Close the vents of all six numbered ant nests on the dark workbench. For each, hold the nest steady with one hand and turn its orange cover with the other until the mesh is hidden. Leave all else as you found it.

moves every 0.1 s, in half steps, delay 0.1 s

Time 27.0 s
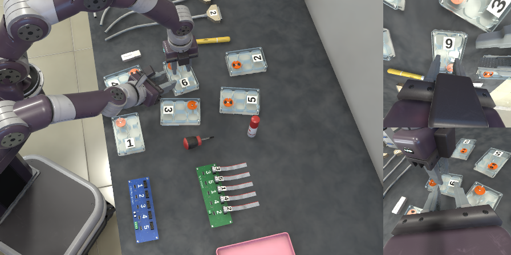C563 R485785433561550561571500429034e396726365 L493793447499600500403500474033e445687432

L498528499
R497500498 L501524503501500498500
L516514513
L529514526
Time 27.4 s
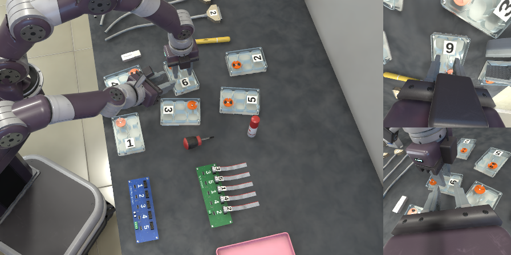C563 R484785433561550561571500430034e395725365 L494797447500600500404500473033e447690432

L540514531
L539510529
R498498499 L522492517
L508472507
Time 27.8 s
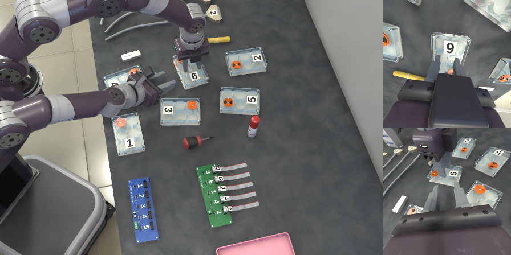C563 R484785433561551561571500430034e396725365 L502797454499600500404499473033e450696435

L501468503
L496482500
hold
hold
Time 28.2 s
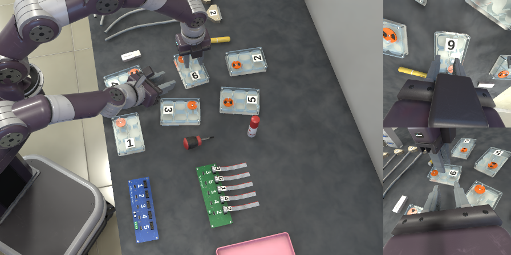C563 R484785433561550561571500430034e395725365 L503793454500600500404500473033e449694436

hold
hold
L497496498
L494496499
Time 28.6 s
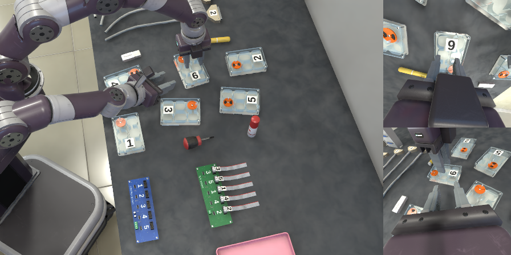C563 R485785433561551561571500430034e395725365 L503793454500600500404500473033e449694436

hold
hold
hold
R479490500497494501500 L477484496503490502500
R460484503495490504500 L454472493506480501495
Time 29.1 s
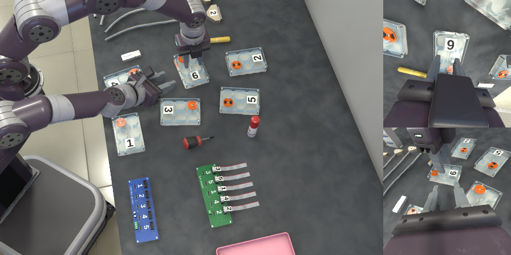C563 R485785433561550561571500430034e395725365 L502793454500600500404500473033e449694436

R442482506494488506500 L431468489508476502500
R426488509493486505500 L417474485507474504491
R419496510493486505500 L409482486507474504500
R420502508494488506500 L407488487508476507497
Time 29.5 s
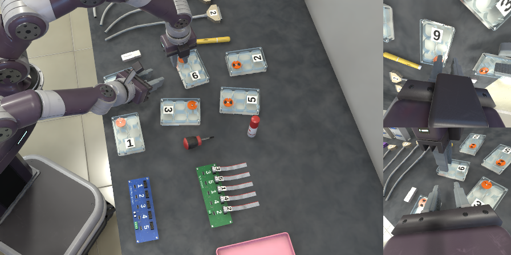C563 R474782434554555564577500436034e391717364 L489788452498600505410501457024e441683432

R420508508494488506500 L405494486508476507500
R419514510493486505500 L405500486506476506500
R424520508493486505500 L414506486506476506500
R434524507493488505500 L426510489506476506500
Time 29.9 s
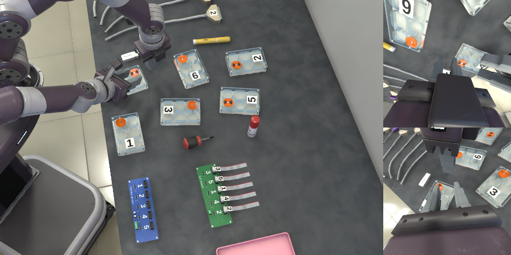C563 R457784435546560566582500443034e382711363 L470787449494599509419501442021e432675429

R450526507494488506500 L443514491505478507500
R466524504494490506500 L460514494503482506500
R481516501 L480508495503490504500
L492502498
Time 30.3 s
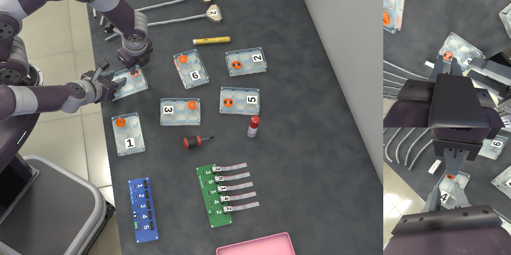C563 R446789437539564566587500450034e380710364 L457790447489599512429500430021e429674428

hold
hold
R497514496 L497506498
R497530496 L495514497499500502500
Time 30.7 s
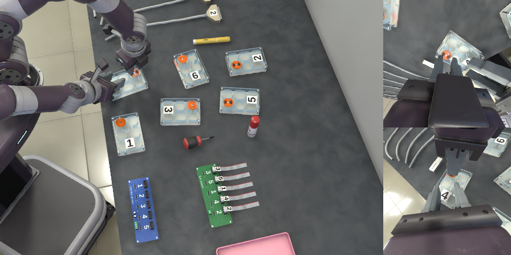C563 R445790437538565566587500450034e380711364 L457790446488599512430500429021e429674428

R497530498501500498500 L495518497
R498522499 L497520498502500501500
R498516499 L497518498
R496520495 L497512498
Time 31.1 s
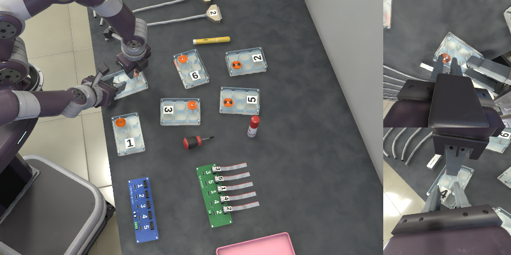C563 R445795437538563567587500450034e380716364 L456795446487598512430499429021e431676428

L500506500
hold
hold
L500500500500500500486
